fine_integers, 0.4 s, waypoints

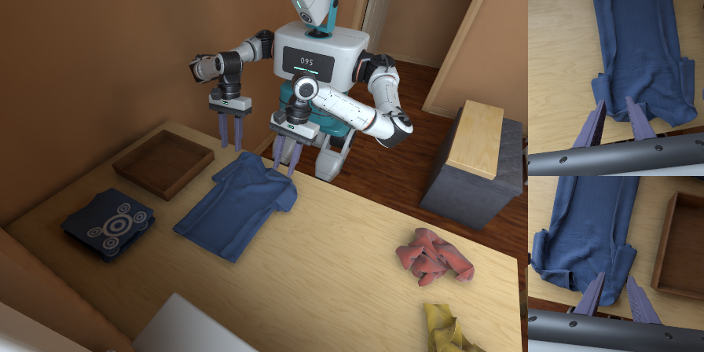R 528 -74 119, 19 8 -98, 8 -99 -6, 42. L 532 129 118, 19 -7 -98, 0 -100 7, 39. Base. Camera 1072 401 690, -59 -38 -71, -54 84 0
52841,-7375,11867,-30541,-1109,-3034,4206,53170,12883,11812,30608,88,3010,3893,0,0,0

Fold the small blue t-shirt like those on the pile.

49736,-6511,11132,-29693,4967,-1275,4206,51858,10718,11030,29579,6136,1243,4193,-15,2,0
